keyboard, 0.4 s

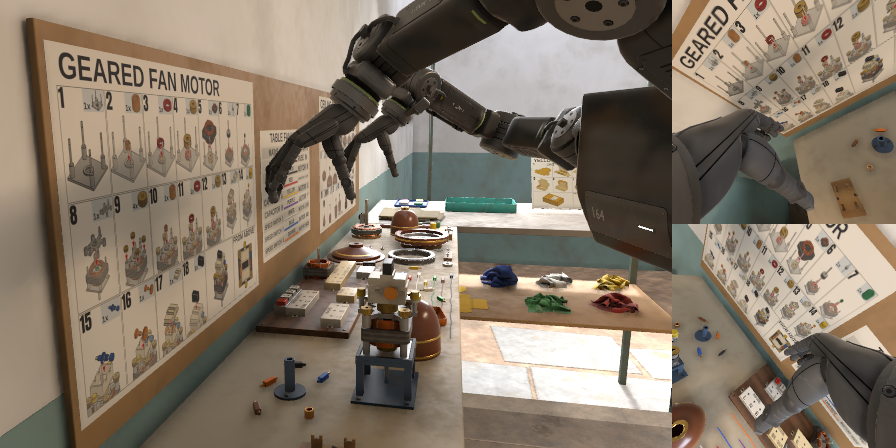R 68 96 1087, 0 100 0, -100 0 -6, 81, tips 13 -10 103, 18 89 104, 3 90 105, -11 90 102, -24 88 86. L -31 89 704, 0 100 0, 100 0 6, 81, tips 13 10 103, 18 -89 104, 3 -90 105, -11 -90 102, -24 -88 86. Camera 453, 0 18 98, 100 0 0

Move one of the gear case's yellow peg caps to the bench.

R> d63 w53 e8 L> d14 w71 e8
